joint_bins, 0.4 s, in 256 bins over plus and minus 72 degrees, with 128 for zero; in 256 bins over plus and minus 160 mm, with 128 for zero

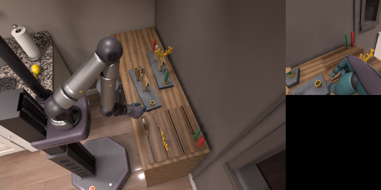R joints -14 54 -9 141 -2 -71 70, 439 71 169, 45 58 -68, 78 -63 -3, 6, tips 15 32 124, 15 62 126, 6 44 74, -10 40 66, -21 39 60. Torso joints 876. Base. Camera 364 -481 1142, 8 54 -84, 98 -21 -4

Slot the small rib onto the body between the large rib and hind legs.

151 139 103 108 64 119 132 17 128 128 128 128 128 128 128 128 128 128 128 128 128 128 128 128 128 128 128
